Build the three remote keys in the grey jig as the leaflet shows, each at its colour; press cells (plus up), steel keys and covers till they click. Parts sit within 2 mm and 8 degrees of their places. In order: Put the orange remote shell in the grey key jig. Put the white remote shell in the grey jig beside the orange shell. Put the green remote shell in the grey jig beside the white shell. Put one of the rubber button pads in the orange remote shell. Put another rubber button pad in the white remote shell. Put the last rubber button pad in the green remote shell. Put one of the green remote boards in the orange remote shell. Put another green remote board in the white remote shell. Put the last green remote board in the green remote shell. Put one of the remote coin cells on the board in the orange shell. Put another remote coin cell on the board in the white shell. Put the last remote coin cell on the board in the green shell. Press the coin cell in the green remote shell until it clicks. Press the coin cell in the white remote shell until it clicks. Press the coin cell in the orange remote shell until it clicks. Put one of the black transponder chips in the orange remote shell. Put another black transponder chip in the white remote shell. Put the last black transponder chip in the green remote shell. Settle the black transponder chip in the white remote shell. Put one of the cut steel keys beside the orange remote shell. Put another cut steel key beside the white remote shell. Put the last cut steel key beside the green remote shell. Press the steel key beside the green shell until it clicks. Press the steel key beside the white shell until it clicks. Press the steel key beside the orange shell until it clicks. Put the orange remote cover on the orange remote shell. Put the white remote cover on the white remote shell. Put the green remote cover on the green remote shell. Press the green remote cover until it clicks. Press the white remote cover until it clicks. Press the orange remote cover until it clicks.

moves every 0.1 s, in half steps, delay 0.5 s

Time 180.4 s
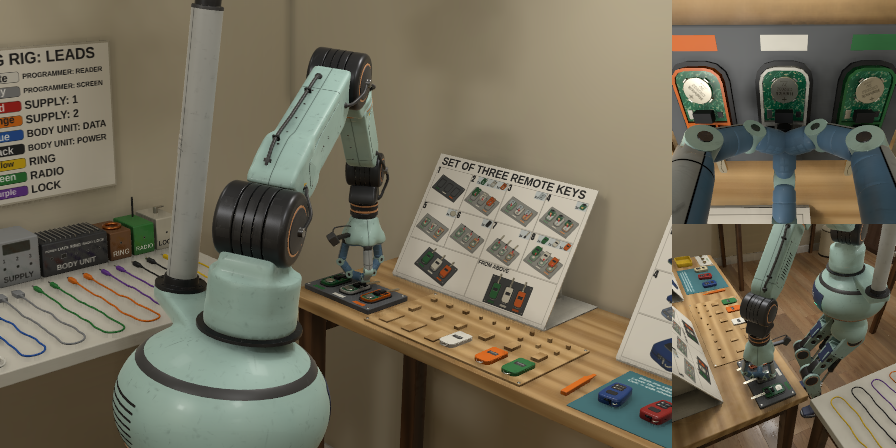C517 R516687739500600500478500598000t500495632i505504632m494504632e501567676

R505484496
R523476478
R541482456i480487480
R549496449
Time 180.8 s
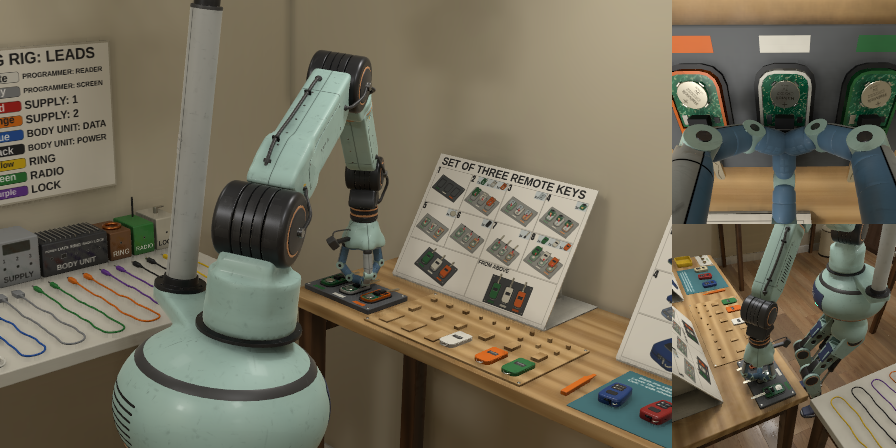C517 R516689740500600501478499598000t500495631i505504631m494504631e501568677

R543506454
R525514474
R508518491
R500522500t500514488i482489482m518489482
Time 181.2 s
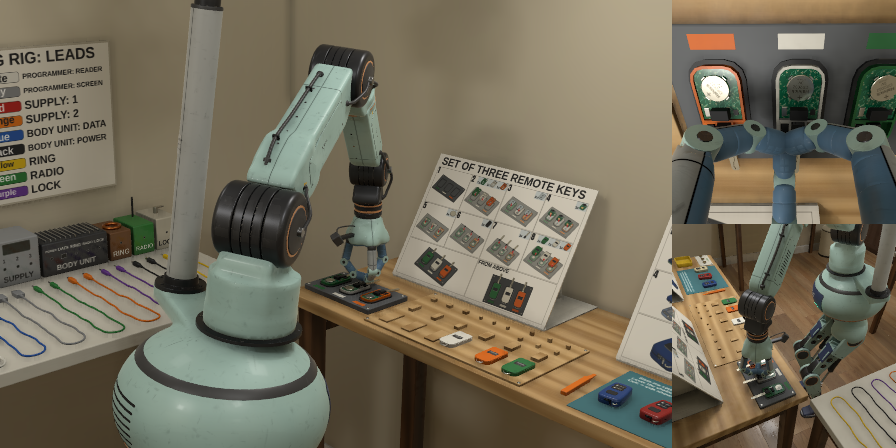C517 R519686736500600500478500598000t500495632i505504632m494504632e502565675

R498524501t500510492i486492488m514492488
R500522500t500514488i481489481m519489481
R500516500t500515488i480488481m520489481
R500500500
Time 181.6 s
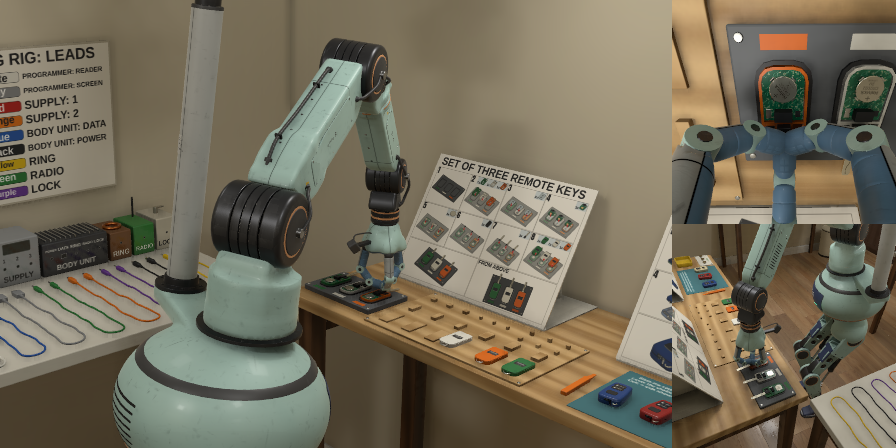C517 R526688728500600500478500598000t500495632i505504632m494504632e507562670

R499480506t500516488m520488481
R505456535
R511442566i480487481
R512454581
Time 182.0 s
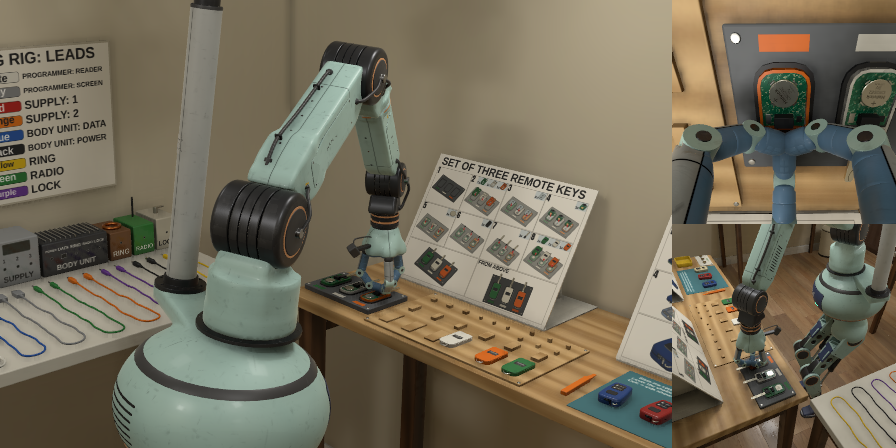C517 R526689728500600501478500598000t500495631i505504631m494504631e508564671

R514468579i480487480
R508484548
hold
R500500500t500514488i482489482m518489482
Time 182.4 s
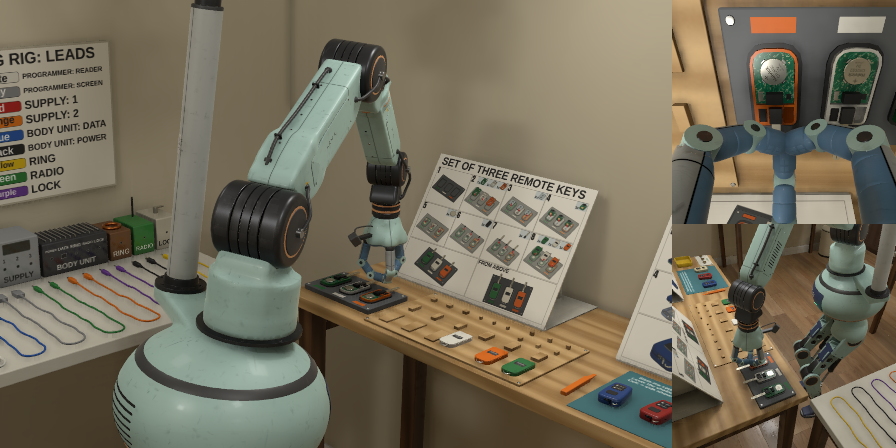C517 R527683733500600500478500598000t500495632i505504632m494504632e507562671

Rt500510492i486492488m514492488
Rt500506495i491495493m509496493
Rt500501499i497499498m503499498
R505500491t500498499i499500498m501501498
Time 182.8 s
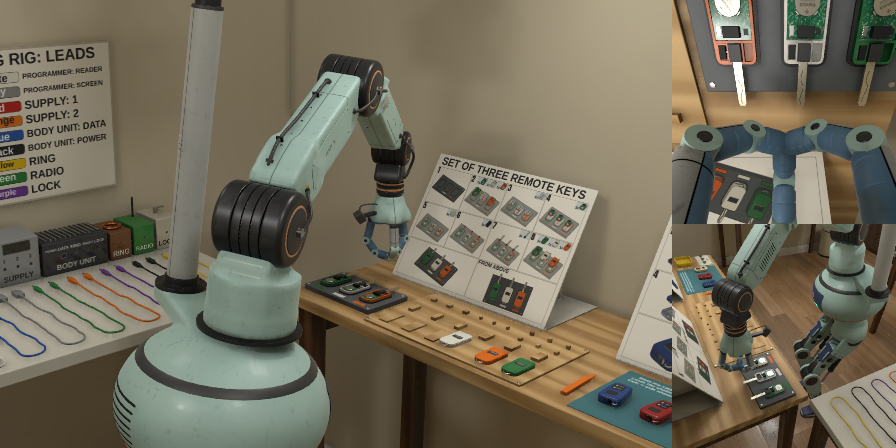C517 R529677747500600500478500598000t500495632i505504632m494504632e506570675

R514500476t500488500i509506500m491506500
R527500451t500478500i519512501m481512500
R540500426t500475502i522513501m479513501
R548502408i516509501
R553502401t500493501i508504500m492504500
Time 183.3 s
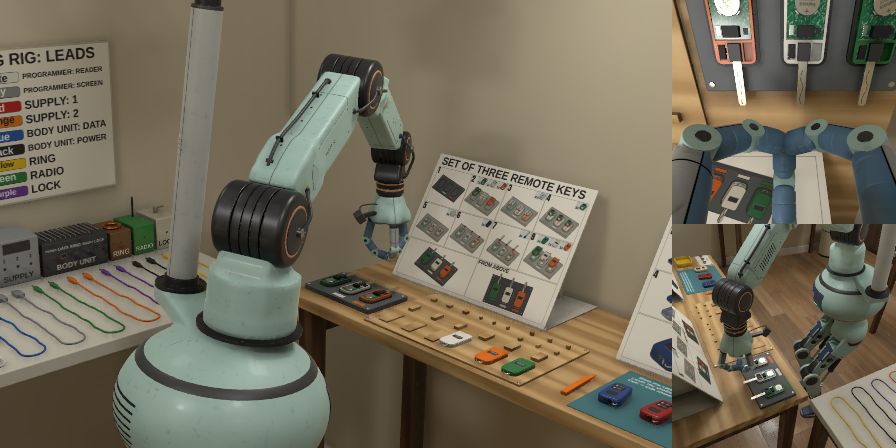C517 R529677746500600500478500598000t500494632i505504632m494504632e506570675

R553502401m498501500
R552504400t500501499i501500500
R552506400i500499500m500499500
R552506400
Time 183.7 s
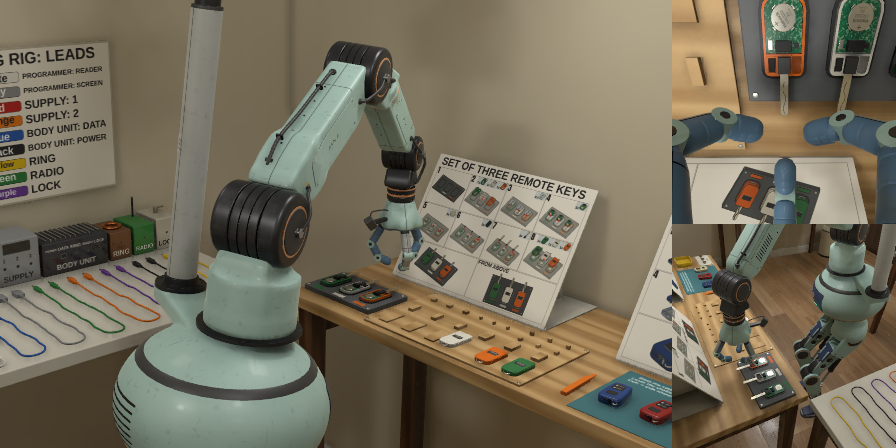C517 R536677734500600500478500598041t500471634i523515633m476515633e509563670

R553506401m500499500
R553506401t500501500i499499500m501499500
R553508401
R552510400
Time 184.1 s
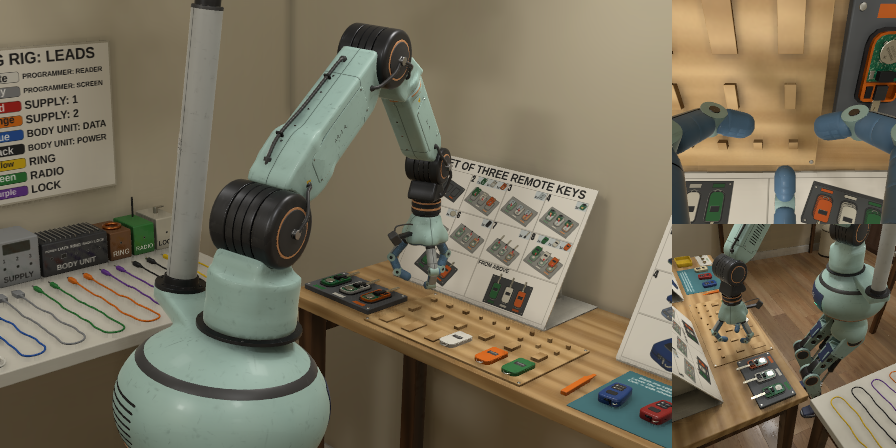C517 R547678712500600501478499598050t500467634i528517633m472517633e516554659

R552514400
R553514401
R550518409
R541522421
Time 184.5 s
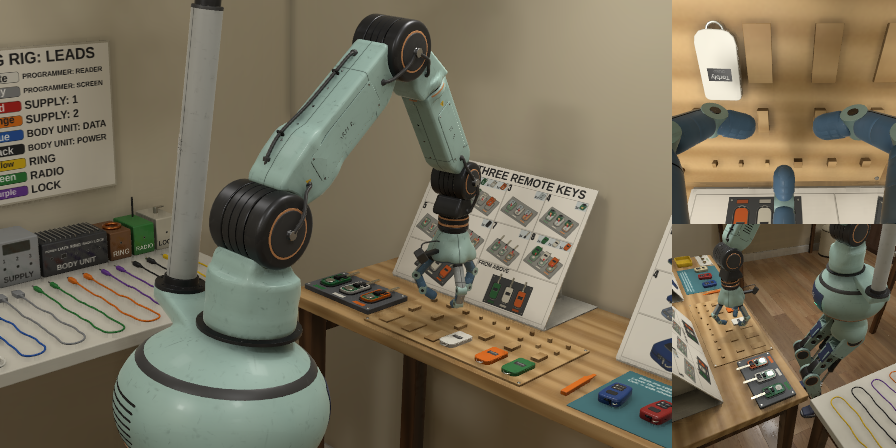C517 R557679693500600501478499598049t500468633i528516633m472516633e523549649

R529524444
R515520472
R505514491
hold
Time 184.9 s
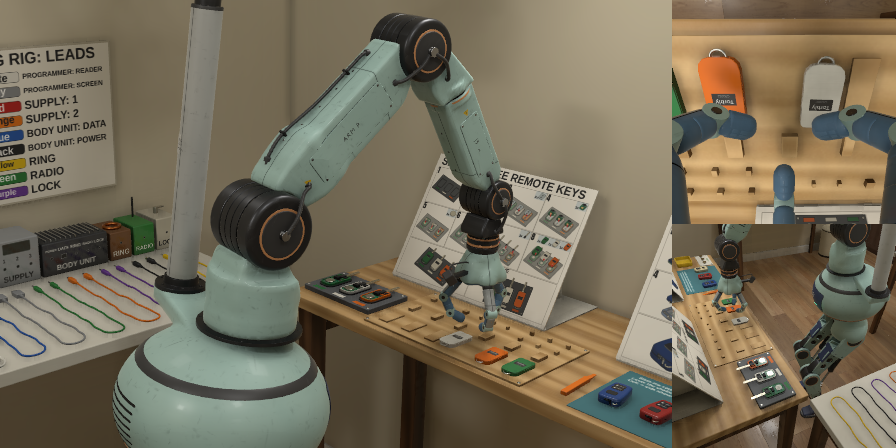C517 R568682671499600501478499598047t500469633i527516633m473516633e530548639

R500502500
hold
hold
R501508502
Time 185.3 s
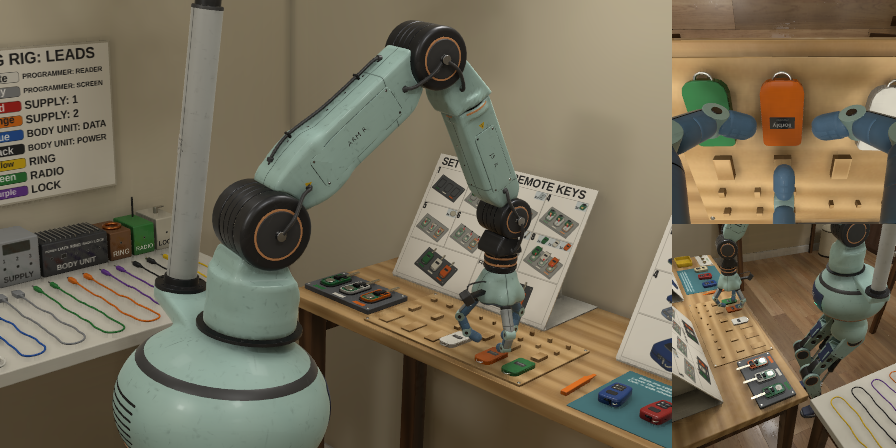C517 R575687658499600500478499598047t500469633i527516633m473516633e535550634

R501516502
R500518500
R500516500
R500512500
R500508500
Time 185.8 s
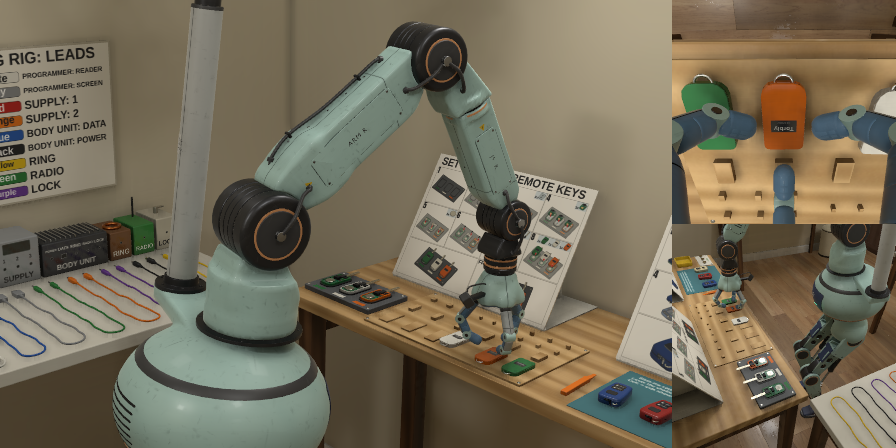C517 R575687658500600500478500598047t500469633i527516633m473516633e536551634

hold
hold
hold
Rt500504500i496497500m504497500
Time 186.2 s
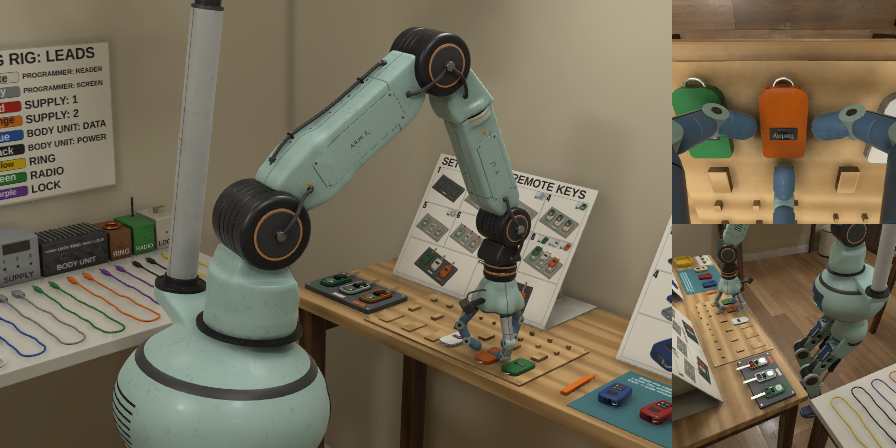C517 R575690658500600500478500598047t500469633i527516633m473516633e537553635

hold
Ri496497500m504498500
Rt500502500i499499500m501500500
Rt500504498i497498498m503499498
Rt500505498i496498498m503498498
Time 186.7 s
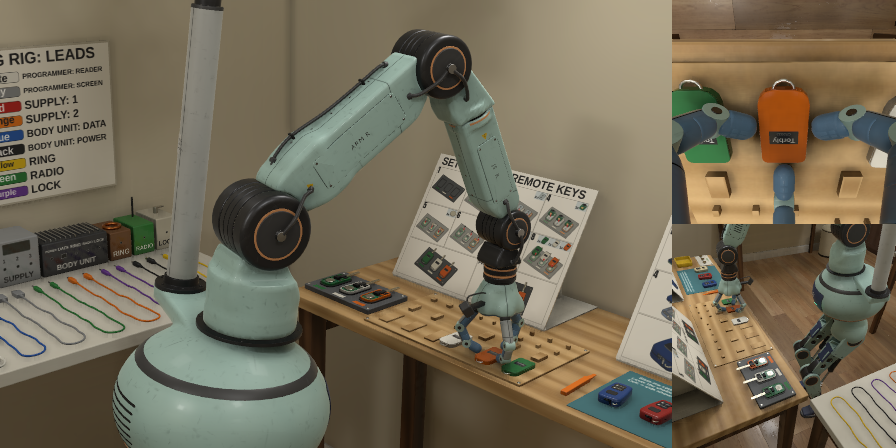C517 R575692658500600500478500598047t500469633i527516633m473516633e538554635

R500496500
R500488500
R491480510i496496497
R474470532
R455470558
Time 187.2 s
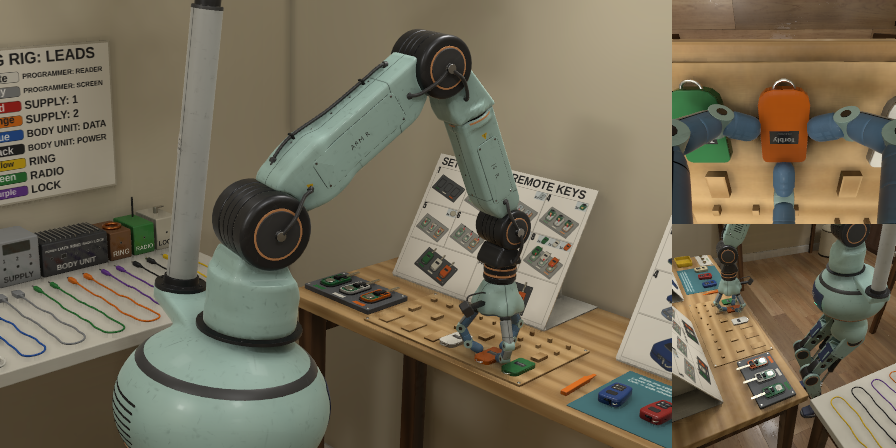C517 R575691658500600500478500598040t500472633i524514633m476514632e538554635

R437474584
R426480598
R423486601
R423490601
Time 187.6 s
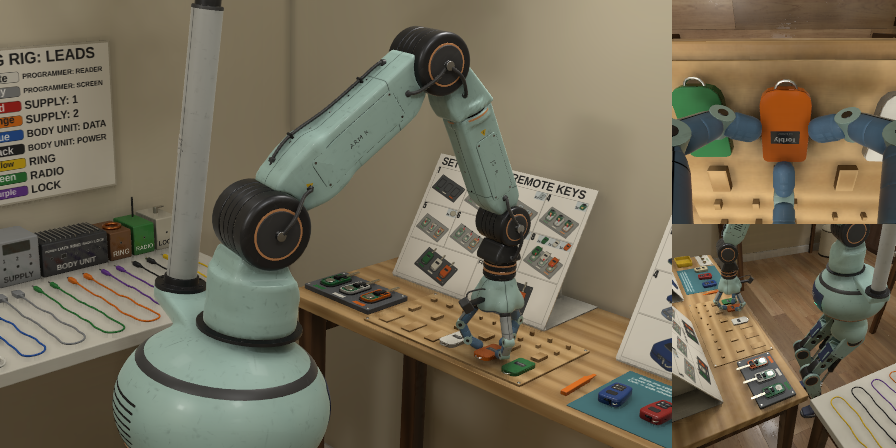C517 R574689659500600500478500598039t500473633i524515633m477513632e536552635

R424492600i497495498m502499500
R423496601
R423498601
R423502601
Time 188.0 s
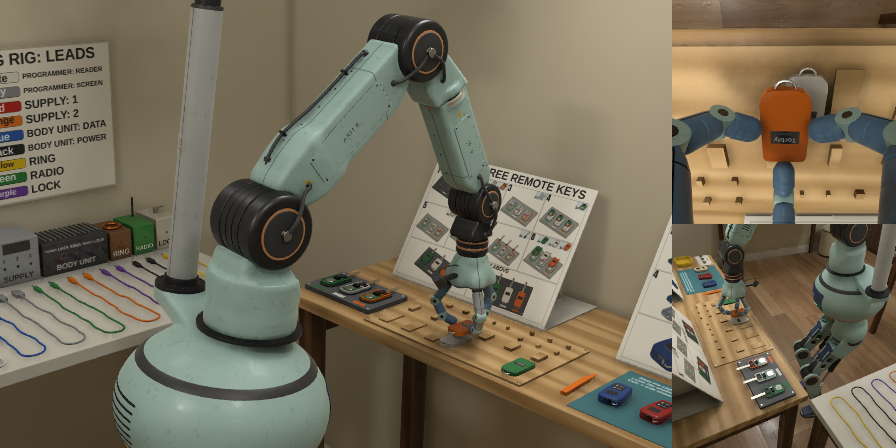C517 R562683676500600500478500598039t500473633i524515633m477513632e527548642

R424504600
R431508589
R442512574
R458516553
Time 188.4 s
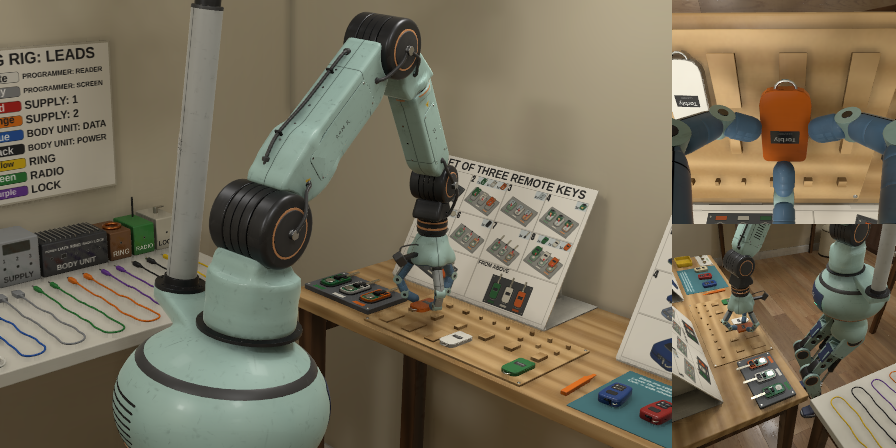C517 R546682698500600499478501598039t500473633i524515633m477513632e518549653

R479516528
R495512509
R498506501m501500500
hold
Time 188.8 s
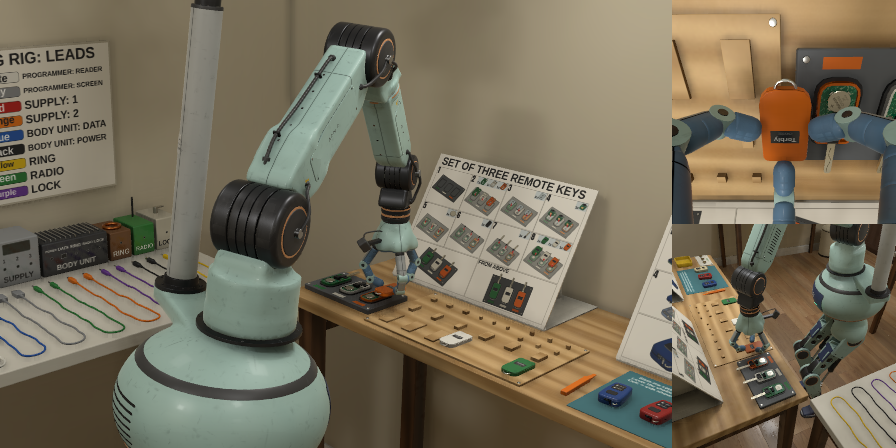C517 R530682719500600499478501598039t500473633i524515633m477513632e509555664

hold
hold
R503504500
R504508499
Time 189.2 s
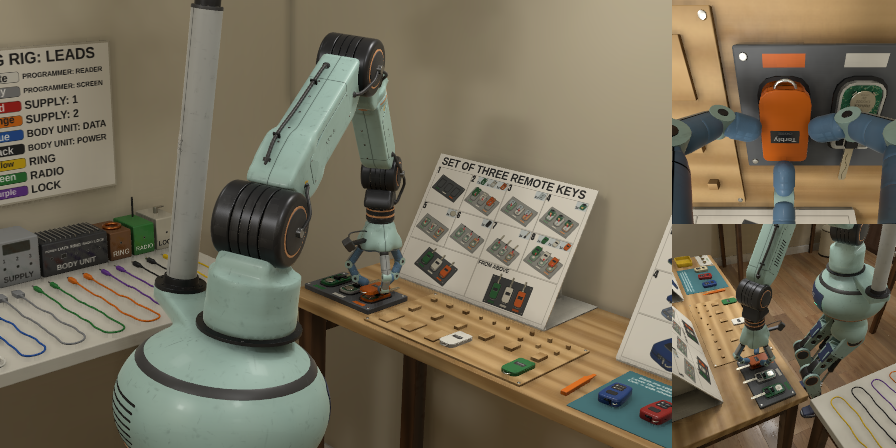C517 R524686726500600500478501598039t500473633i524515633m477513632e506560669

R503510500500498500500
R501508502
hold
hold
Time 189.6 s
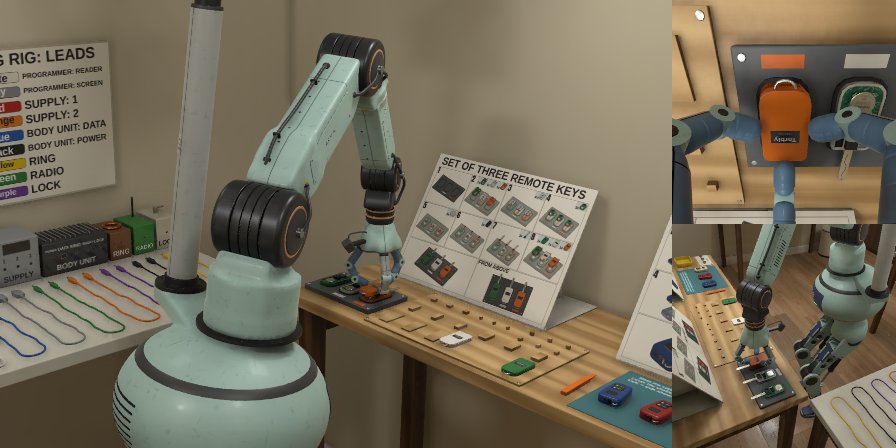C517 R524686726500600500478500598039t500473633i524515633m477513633e506560669

Rt500503498i497496498
Rt500501499i499499499
Rt500499500i501501500m499501500
Rt500496500i503502500m497502500
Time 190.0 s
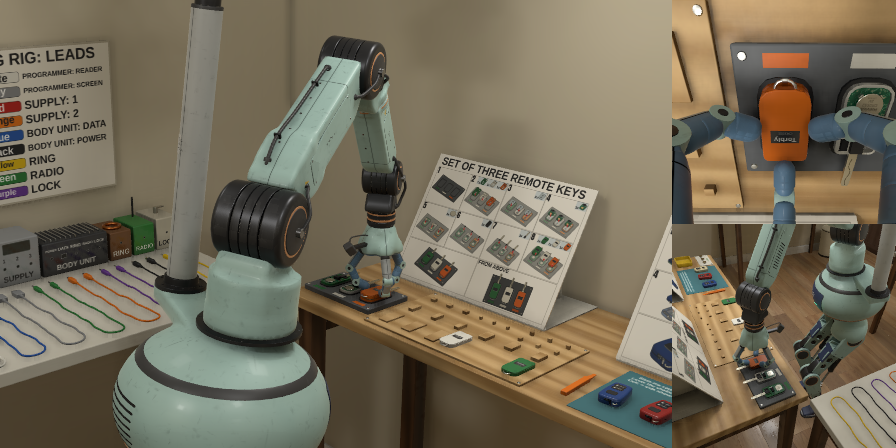C517 R524688726500600500477500597039t500473633i525515633m477514632e507561670

Ri504502501m496502500
Ri502501500
hold
Rm499500500
R500498500m499500500
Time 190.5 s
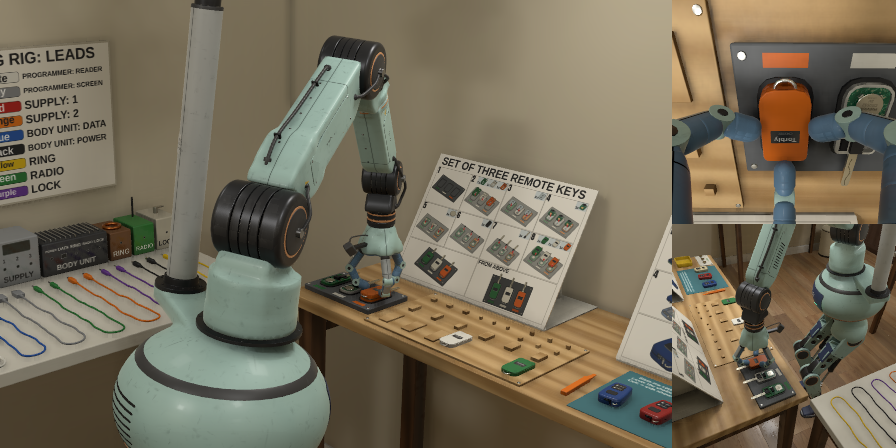C517 R524688726500600500477500597039t500472633i525515633m477514632e507561670

R500492500
R502484496
R515476477
R534470453
R554474427
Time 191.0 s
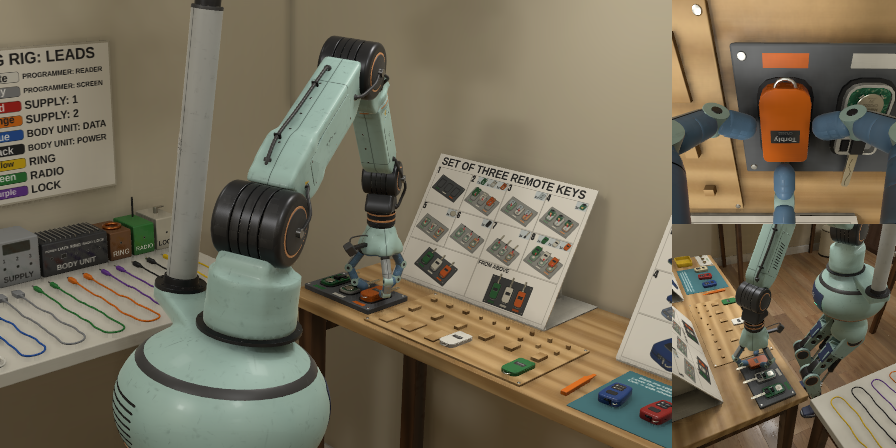C517 R524688726500600500477500597046t500469633i527516633m474516632e507561670

R566484411
R572492402
R572498402
R573502400499502498500
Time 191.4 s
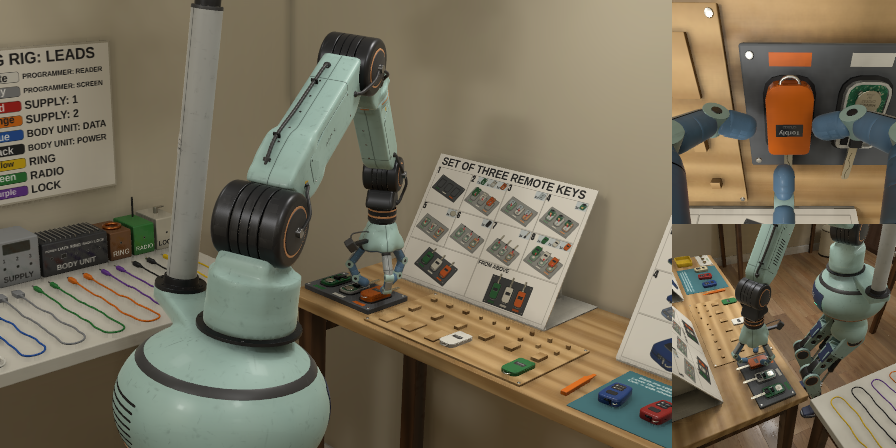C517 R525685725500600500477500597047t500469633i527516633m473516632e507558668

R572506402
R572510402
R571512404
R560516416
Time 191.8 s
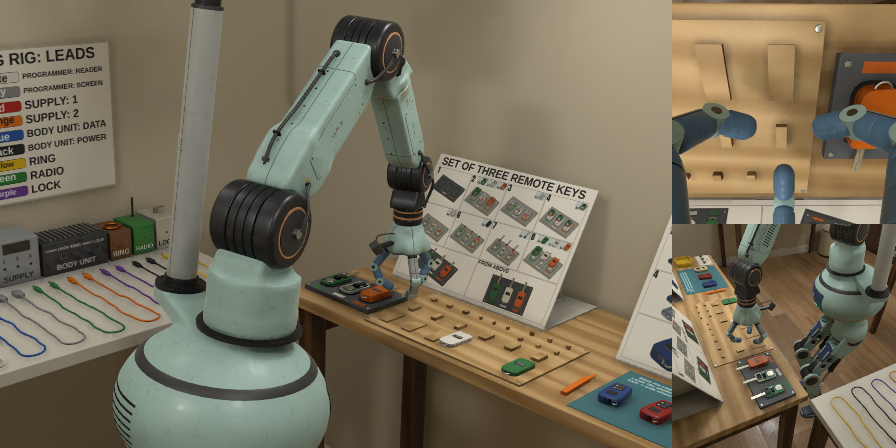C517 R537681709500600501477499597047t500469633i527516633m473516632e514550657

R546520433
R528520461
R513518484
hold
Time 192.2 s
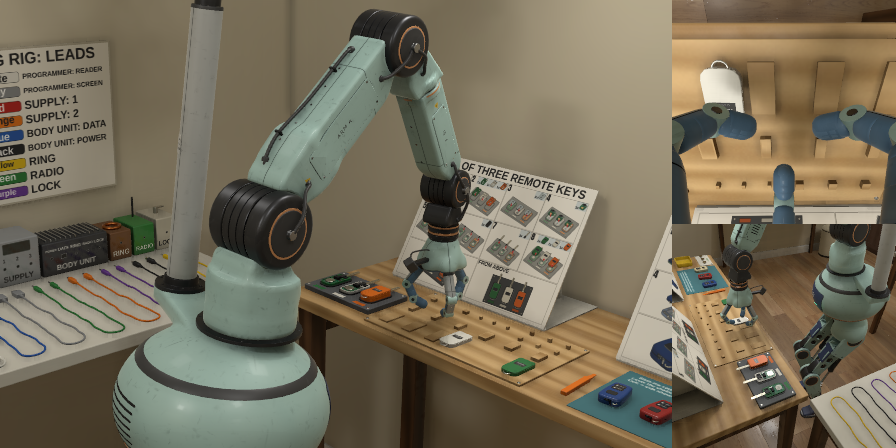C517 R554682685500600501478499597047t500469633i527516633m473516632e523547646

R500504500
hold
hold
R495496509500502500500
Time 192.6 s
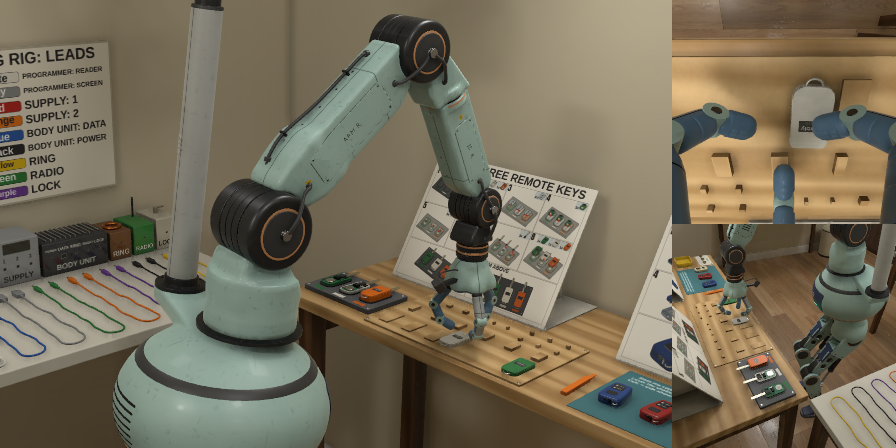C517 R564686670500600501478499597047t500469633i527516633m473516632e530549640

R488492520
R485492526500504500500
R485496526
R488504517500504500500
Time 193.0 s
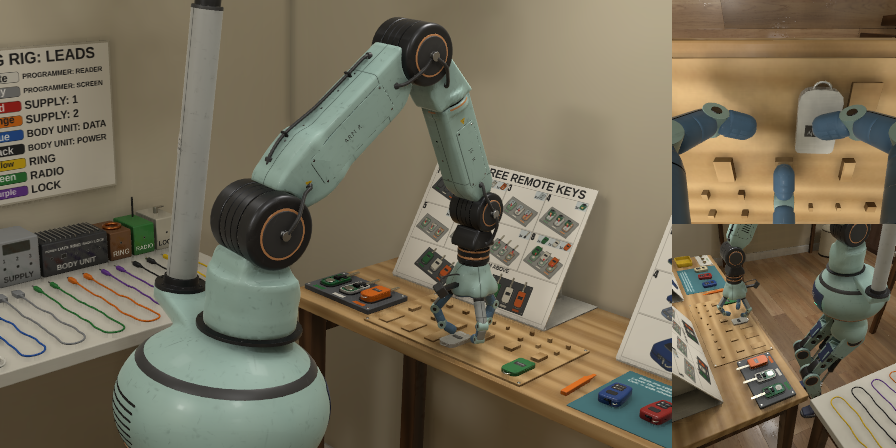C517 R565687670500600500478500598047t500469633i527516633m473516632e530550640

R493510511
R497508505
hold
hold
